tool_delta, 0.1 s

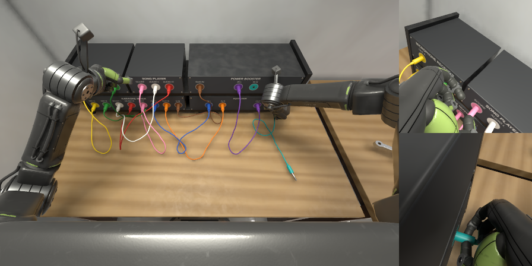R 313 584 484, -15 88 45, 98 19 -4, 0, tips 16 37 105, 18 58 108, 7 45 62, -10 44 56, -22 42 50. L -237 371 437, 52 66 54, 81 -18 -57, 15, tips 17 -26 107, 17 -68 108, 6 -44 74, -10 -40 66, -21 -39 59. Base. Head 0 58. Camera 639, 0 85 53, 100 0 0

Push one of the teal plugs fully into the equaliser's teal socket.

R506499501498501498500t506526479i508468473m500500500r500500500l500500500 L500500501500500500501t500501500i500500500m500500500r500500500l500500500 B500500500
